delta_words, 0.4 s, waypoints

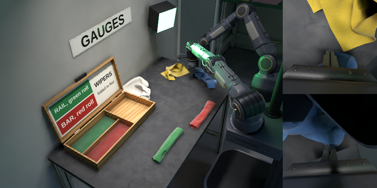R 373 1054 1609, -1 100 0, -61 0 79, 2. L 278 1054 1535, 0 100 0, 15 0 99, 2. Base. Camera 1068, -4 62 79, 100 7 0

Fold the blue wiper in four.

R right 6 up 37 near 13 tipaway 0 close 1 L up 37 near 13 cw 6 close 1 B500499500
